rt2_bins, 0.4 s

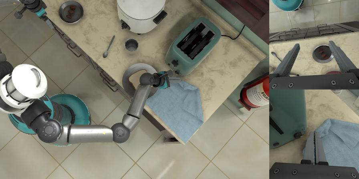R 631 -384 855, 65 -41 -64, -52 -85 1, 2. L 334 266 989, 0 0 -100, 0 100 0, 80. Camera 239 -454 2188, 14 14 -98, 72 -69 1

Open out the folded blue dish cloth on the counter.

0 128 122 105 127 128 133 179 128 128 128 128 128 128 0
